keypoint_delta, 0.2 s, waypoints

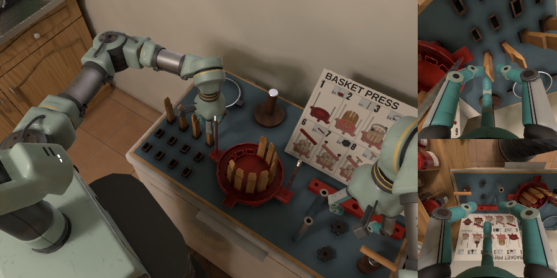R 268 628 220, 0 100 0, -43 0 91, 44, tips 0 -30 146, 26 15 146, -26 15 147. L -18 862 582, 0 100 0, -82 0 57, 22, tips 0 26 147, 13 -7 147, -13 -8 147. Base. Camera 990, -2 85 52, 100 3 0

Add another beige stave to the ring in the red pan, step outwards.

R500500500t500501499i500501500m500500499 L500504499496500503503500498i500500500m500499500 B500500500
